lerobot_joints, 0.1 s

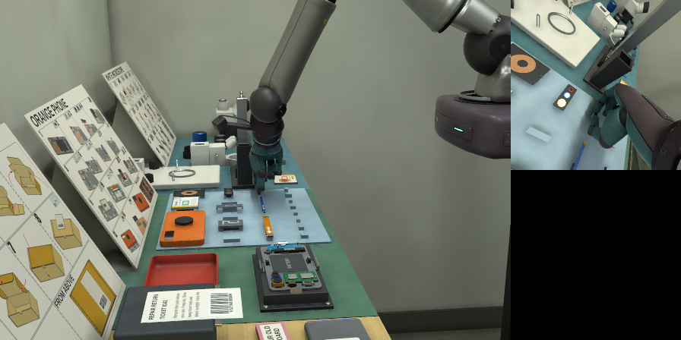R joints 9 54 -1 99 122 -36 -48, 514 -161 8, 0 10 -99, 1 -99 -10, 1, tips 18 34 106, 19 56 108, 7 43 70, -10 40 63, -21 39 56. Torso joints 721. Base. Camera 589 1148 406, -5 -97 -25, -100 6 -2
{"j1.pos": 8.6, "j2.pos": 54.5, "j3.pos": -0.6, "j4.pos": 98.8, "j5.pos": 121.6, "j6.pos": -36.2, "j7.pos": -48.3, "grip.pos": 1, "thumb_x.pos": 17.7, "thumb_y.pos": 34.2, "thumb_z.pos": 106.2, "index_x.pos": 18.5, "index_y.pos": 56.0, "index_z.pos": 107.9, "middle_x.pos": 6.7, "middle_y.pos": 43.5, "middle_z.pos": 70.5, "ring_x.pos": -9.7, "ring_y.pos": 40.2, "ring_z.pos": 62.5, "little_x.pos": -21.2, "little_y.pos": 39.2, "little_z.pos": 56.2, "t1.pos": 720.6, "forward.pos": 0.0, "left.pos": 0.0, "turn_left.pos": 0.0}

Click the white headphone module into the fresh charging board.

{"j1.pos": 8.8, "j2.pos": 53.8, "j3.pos": -0.4, "j4.pos": 99.2, "j5.pos": 121.8, "j6.pos": -36.5, "j7.pos": -48.7, "grip.pos": 0, "thumb_x.pos": 17.7, "thumb_y.pos": 36.3, "thumb_z.pos": 104.9, "index_x.pos": 18.8, "index_y.pos": 52.2, "index_z.pos": 105.9, "middle_x.pos": 6.7, "middle_y.pos": 43.5, "middle_z.pos": 67.5, "ring_x.pos": -9.8, "ring_y.pos": 40.2, "ring_z.pos": 61.1, "little_x.pos": -21.2, "little_y.pos": 40.2, "little_z.pos": 54.2, "t1.pos": 720.6, "forward.pos": 0.0, "left.pos": 0.0, "turn_left.pos": 0.0}
